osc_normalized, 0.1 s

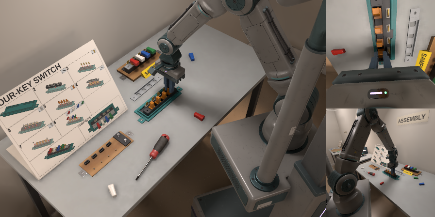R 418 285 54, 0 0 -100, 87 50 0, 13. Base. Camera -538 646 1076, 63 -22 -75, -33 -95 1

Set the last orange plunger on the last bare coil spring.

[0.000, 0.000, 0.000, 0.000, 0.000, 0.000, 0.50, 0.000, 0.000, 0.000]
